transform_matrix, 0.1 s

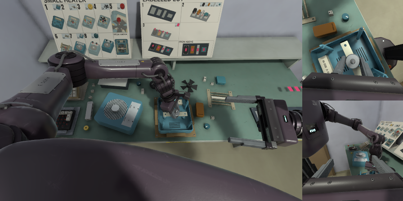R 310 -168 362, -4 98 -21, 100 5 5, 110. L 431 -38 80, -11 -41 -91, -97 26 0, 39. Base. Camera 120 14 702, 49 12 -86, 24 -97 0
right matrix: -0.056 0.997 -0.044 0.310 0.209 0.055 0.976 -0.168 0.976 0.045 -0.212 0.362; gripper: 0.110
left matrix: -0.231 -0.967 -0.109 0.431 -0.877 0.255 -0.407 -0.038 0.421 0.001 -0.907 0.080; gripper: 0.039
base: 0.000 0.000 0.000

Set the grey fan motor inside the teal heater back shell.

right matrix: -0.056 0.997 -0.044 0.310 0.210 0.055 0.976 -0.168 0.976 0.046 -0.213 0.362
left matrix: -0.239 -0.965 -0.111 0.430 -0.872 0.264 -0.413 -0.037 0.427 -0.002 -0.904 0.073; gripper: 0.000
